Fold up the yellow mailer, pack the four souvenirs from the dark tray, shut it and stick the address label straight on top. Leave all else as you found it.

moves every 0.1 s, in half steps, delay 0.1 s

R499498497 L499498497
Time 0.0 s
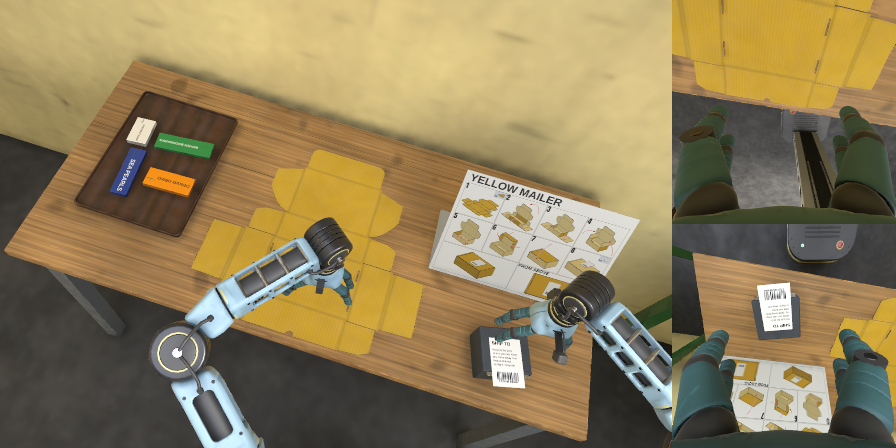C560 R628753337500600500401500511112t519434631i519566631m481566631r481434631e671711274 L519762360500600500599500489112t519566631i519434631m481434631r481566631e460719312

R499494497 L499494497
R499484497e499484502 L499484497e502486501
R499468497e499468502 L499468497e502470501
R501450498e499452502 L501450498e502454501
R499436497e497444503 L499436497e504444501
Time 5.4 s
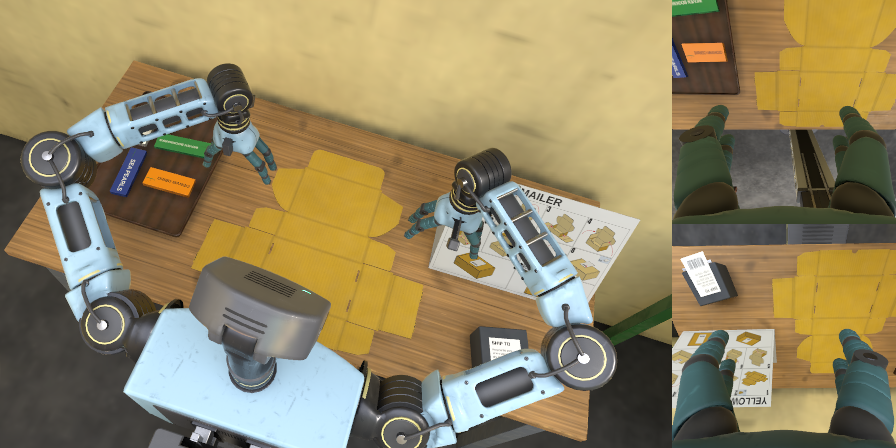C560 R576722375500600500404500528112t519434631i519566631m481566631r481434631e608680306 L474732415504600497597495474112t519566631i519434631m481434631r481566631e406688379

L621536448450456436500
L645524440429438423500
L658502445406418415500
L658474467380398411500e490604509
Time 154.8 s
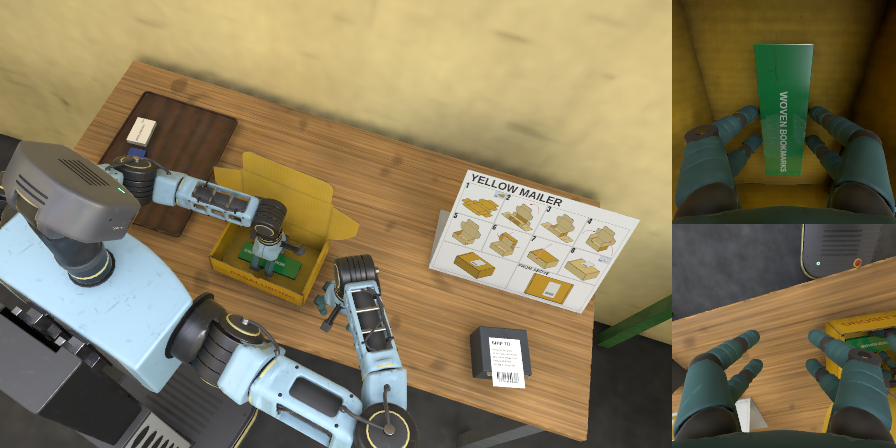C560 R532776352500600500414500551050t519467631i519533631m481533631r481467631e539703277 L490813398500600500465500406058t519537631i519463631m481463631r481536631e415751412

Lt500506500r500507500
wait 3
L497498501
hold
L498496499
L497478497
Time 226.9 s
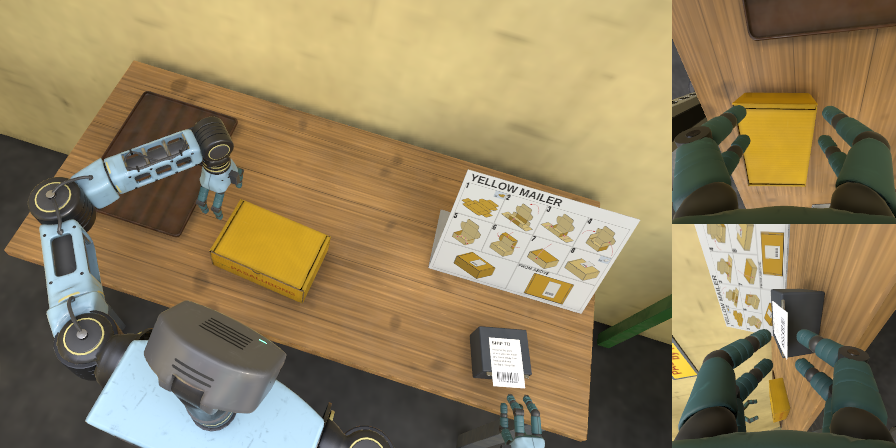C560 R633796310503525597499597475026t519479632i519521631m481521631r481479631e585727227 L461771418500600500537500593078t519547631i519453631m481453631r481548631e396722377

R498514555 Lt500495500i500506500r500495500
R499506536 Lt500495500i500506500m500505500r500495500
Lt500495500i500505500m500505500r500495500
Lt500495500i500505500m500505500r500495500
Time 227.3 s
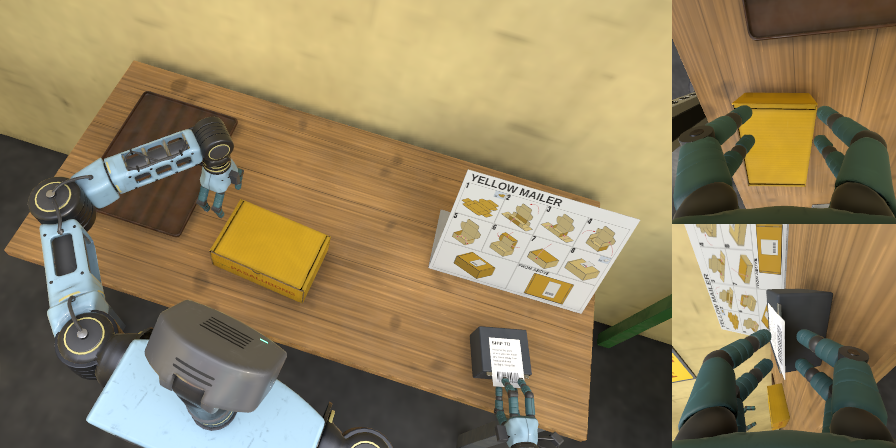C560 R633799319503525597499597475026t519479632i519521631m481521631r481479631e589730232 L461771418500600500537500593065t519541631i519460631m481459631r481543631e396722377

Lt500495500i500505500m500505500r500495500
Lt500495500i500505500m500505500r500495500
Lt500495500i500505500m500505500r500495500
Lt500495500i500505500m500505500r500495500
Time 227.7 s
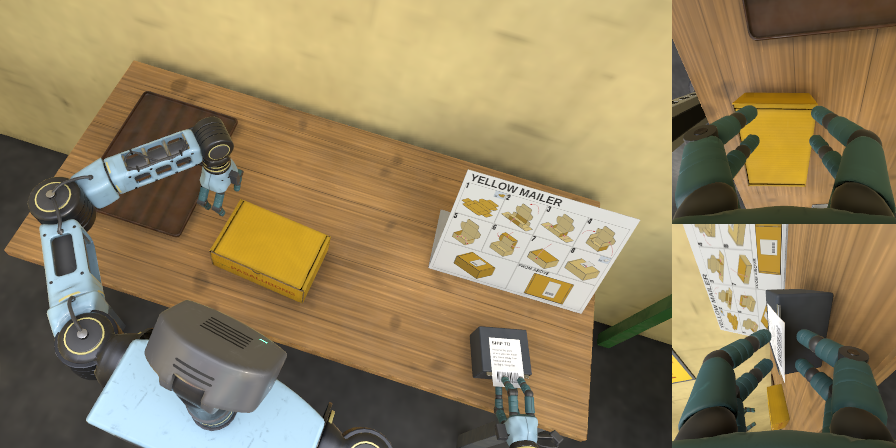C560 R633799319503526597499597474026t519479632i519521631m481521631r481479631e589730233 L461771418500600500537500593054t519535631i519465631m481464631r481537631e396722377

Lt500495500i500505500m500505500r500495500
Lt500495500i500505500m500505500r500495500
Lt500495500i500505500m500505500r500495500
Lt500495500i500505500m500505500r500495500
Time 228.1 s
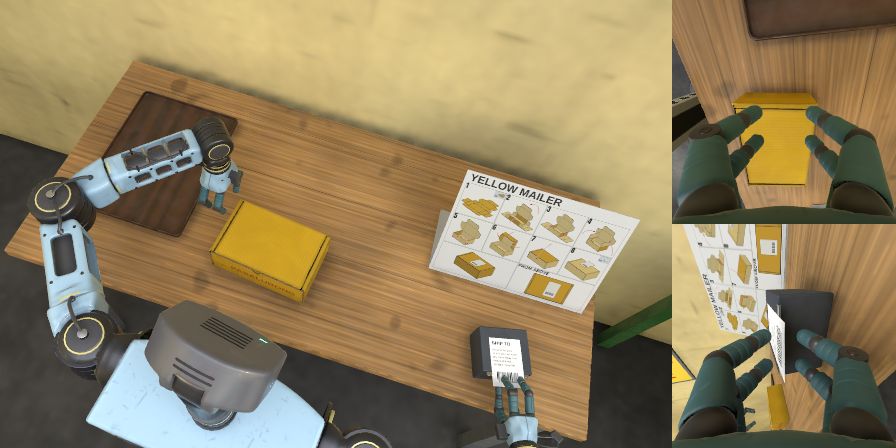C560 R633799319503526597499597474026t519479632i519521631m481521631r481479631e589730233 L461771418500600500537500593043t519529631i519470631m481469631r481532631e396722377

Rt500506500i500495500m500495500r500505500 Lt500495500i500505500m500505500r500495500
Lt500495500i500505500m500505500r500495500
Rt500506499m500495500r500505500 Lt500495500i500505500m500505500r500495500
Rt500506499i500495500m500495500r500505500 Lt500495500i500505500m500505500r500495500
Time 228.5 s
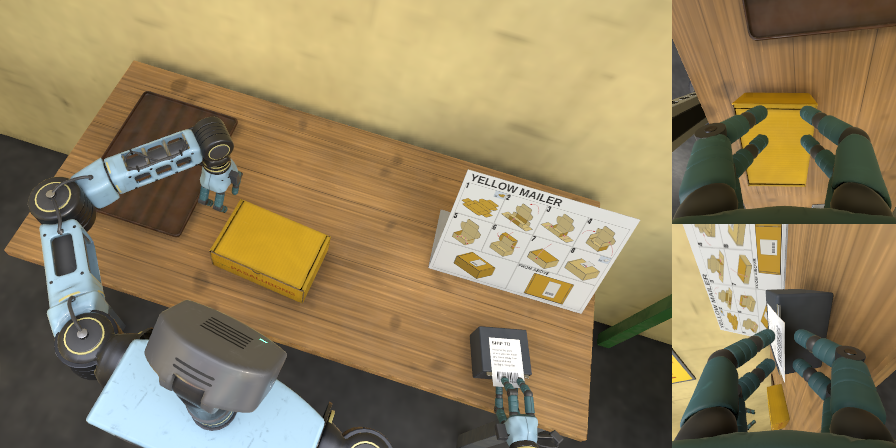C560 R633799319503526597499597474017t519484632i519518631m481517631r481483631e589730233 L461771418500600500537500593032t519523631i519476631m481475631r481527631e396722377

Rt500506500i500495500m500495500r500505500 Lt500495500i500505500m500505500r500495500
Ri500495500m500495500r500505500 Lt500495500i500505500m500505500r500495500
Rt500505500i500495500m500495500r500505500 Lt500495500i500505500m500505500r500495500
Rt500505500i500495500m500495500r500505500 Lt500495500i500505500m500505500r500495500
